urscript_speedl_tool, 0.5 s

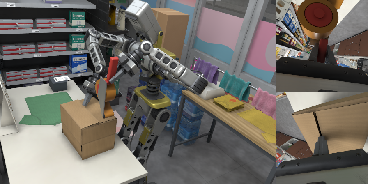R -209 737 1213, -35 83 -43, 67 55 50, 0. L -67 472 1010, -68 64 -36, 58 17 -79, 22. Base. Camera 956, 5 46 89, 99 -12 0

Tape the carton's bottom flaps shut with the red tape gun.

speedl(in_tool([0.001, 0.003, -0.002, 0.48, -0.16, -0.09]), a=5) # right
rq_move(255) # right
speedl(in_tool([0.000, 0.000, 0.000, 0.00, 0.00, 0.00]), a=5) # left
rq_move(255) # left
set_base([0.000, 0.000, 0.000])
